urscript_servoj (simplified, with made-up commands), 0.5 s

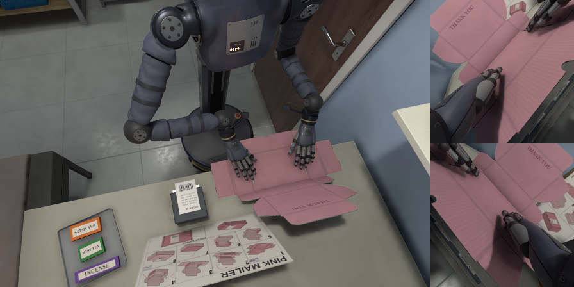R joints 39 39 -97 119 -10 -72 89, 382 -75 793, 14 3 -99, 97 20 14, 31, tips 56 104 74, 27 144 96, 5 156 99, -17 146 97, -39 121 88. L joints -15 14 -3 115 29 -56 -23, 422 191 793, 13 -5 -99, -88 46 -14, 30, tips 55 -104 74, 26 -144 96, 3 -155 99, -18 -145 97, -39 -123 85. Torso joints 759. Base. Camera 634 -320 1739, -35 17 -92, 36 93 4
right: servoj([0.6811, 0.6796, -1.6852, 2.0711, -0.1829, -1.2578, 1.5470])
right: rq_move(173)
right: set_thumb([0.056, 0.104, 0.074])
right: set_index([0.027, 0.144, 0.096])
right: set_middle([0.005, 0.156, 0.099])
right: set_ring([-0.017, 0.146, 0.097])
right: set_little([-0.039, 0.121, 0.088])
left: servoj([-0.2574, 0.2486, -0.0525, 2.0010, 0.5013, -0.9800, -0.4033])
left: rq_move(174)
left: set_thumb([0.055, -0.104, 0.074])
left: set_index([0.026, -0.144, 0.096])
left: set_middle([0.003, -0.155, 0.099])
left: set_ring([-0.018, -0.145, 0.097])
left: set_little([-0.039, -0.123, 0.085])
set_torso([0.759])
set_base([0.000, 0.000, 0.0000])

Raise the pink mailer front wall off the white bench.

right: servoj([0.6876, 0.7625, -1.6847, 2.0839, -0.1452, -1.1848, 1.5337])
right: rq_move(216)
right: set_thumb([0.055, 0.104, 0.074])
right: set_index([0.026, 0.142, 0.099])
right: set_middle([0.004, 0.145, 0.111])
right: set_ring([-0.019, 0.143, 0.100])
right: set_little([-0.040, 0.123, 0.085])
left: servoj([-0.2331, 0.2184, -0.1272, 1.9981, 0.4012, -1.0312, -0.3279])
left: rq_move(216)
left: set_index([0.028, -0.141, 0.100])
left: set_middle([0.007, -0.142, 0.112])
left: set_ring([-0.018, -0.142, 0.099])
left: set_little([-0.040, -0.123, 0.085])
